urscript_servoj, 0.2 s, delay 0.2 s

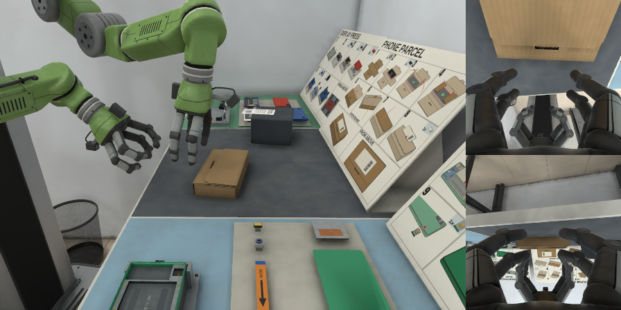R joints -65 -24 8 110 109 89 133, 367 8 855, 75 0 -66, 0 100 0, 42, tips 19 -29 130, 18 29 131, -18 29 130, -18 -29 130. L joints -24 2 49 50 128 142 -120, 465 9 888, -17 0 -99, 1 -100 0, 80, tips 19 48 147, 18 -48 147, -18 -48 147, -18 48 147. Torso joints 772. Base. Camera 673 -588 1160, -17 89 -42, 98 18 -2
servoj([-1.1349, -0.4151, 0.1333, 1.9282, 1.8968, 1.5455, 2.3291]) # right
rq_move(170) # right
set_thumb([0.019, -0.029, 0.130]) # right
set_index([0.018, 0.029, 0.131]) # right
set_middle([-0.018, 0.029, 0.130]) # right
set_ring([-0.018, -0.029, 0.130]) # right
servoj([-0.4179, 0.0371, 0.8522, 0.8782, 2.2398, 2.4841, -2.0973]) # left
rq_move(92) # left
set_thumb([0.019, 0.048, 0.147]) # left
set_index([0.018, -0.048, 0.147]) # left
set_middle([-0.018, -0.048, 0.147]) # left
set_ring([-0.018, 0.048, 0.147]) # left
set_torso([0.772])
set_base([0.000, 0.000, 0.0000])

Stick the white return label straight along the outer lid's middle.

servoj([-1.1337, -0.4148, 0.1331, 1.9277, 1.8978, 1.5442, 2.3289]) # right
rq_move(171) # right
set_thumb([0.018, -0.030, 0.131]) # right
set_middle([-0.018, 0.029, 0.131]) # right
set_ring([-0.018, -0.029, 0.131]) # right
servoj([-0.4179, 0.0385, 0.8508, 0.8774, 2.2407, 2.4831, -2.0967]) # left
rq_move(0) # left
set_thumb([0.019, 0.073, 0.147]) # left
set_index([0.018, -0.074, 0.146]) # left
set_middle([-0.018, -0.074, 0.146]) # left
set_ring([-0.018, 0.073, 0.146]) # left
